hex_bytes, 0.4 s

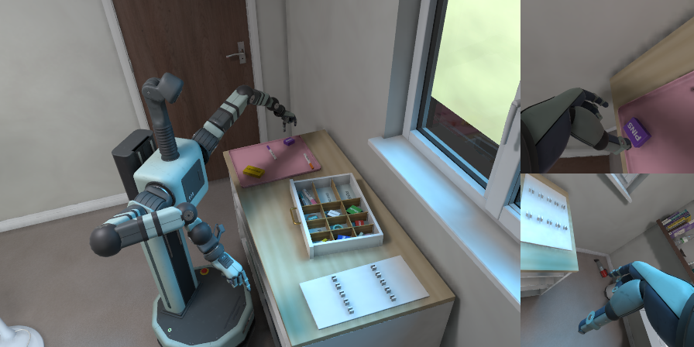R -167 1033 812, 1 100 0, 82 -1 -58, 61, tips 13 -11 103, 12 90 104, 5 37 62, -8 34 55. L 59 1171 1935, 1 100 0, -78 0 -63, 44, tips 13 0 104, 13 -78 105, 6 -36 62, -8 -33 55. Base. Camera 2025, -5 60 79, 100 9 0

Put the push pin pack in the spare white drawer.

8028038018008008003E580080080080080080080080080080080080074C7D18E67F27EB7DD731800800800800800800800800800800800800800800800
